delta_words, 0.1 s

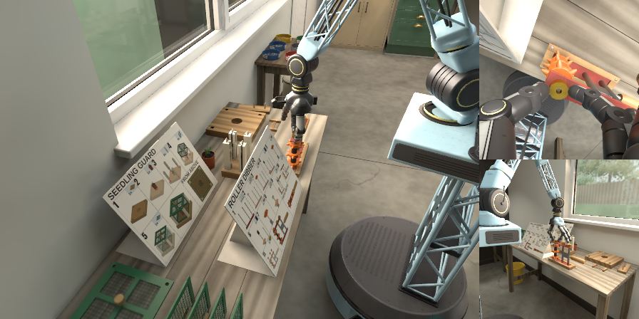R 202 687 1047, 0 100 0, -6 0 100, 26, tips 0 -26 176, 30 111 168, 0 23 178, -30 111 167. Camera 877, -2 61 79, 100 3 0

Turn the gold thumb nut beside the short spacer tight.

R right 0 cw 25 close 15t500503499i500500500m500497499r500500500
